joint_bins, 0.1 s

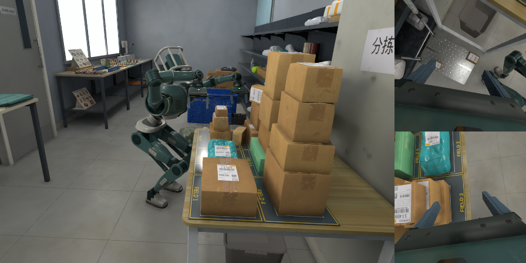R joints 151 43 -119 119 104 -105 120, 382 -270 920, 29 -49 -82, -86 -50 0, 100. L joints 121 70 -102 100 111 -81 -21, 475 317 845, 28 -32 -90, -78 -62 -2, 110. Torso joints 118. Base. Camera 1012 -1654 1307, -39 86 -34, 91 42 3

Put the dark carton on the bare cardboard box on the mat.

127 128 128 128 128 128 128 232 126 128 129 128 127 129 128 255 121 128 128 128
